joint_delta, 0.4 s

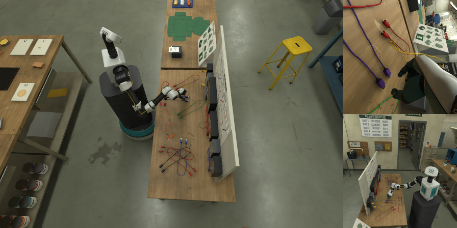R joints 10 36 115 53 -71 -63, 509 -312 84, 51 -20 -84, 36 93 -1, 19, tips 15 23 124, 15 71 126, 6 43 74, -10 40 66, -22 39 59. Torso joints 325. Base. Camera 172 -1221 1562, 10 46 -88, 95 -30 -5

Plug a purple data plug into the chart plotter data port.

R415399484320685423499t500499500i500500500m500500500r500500500l500500500 B500500500
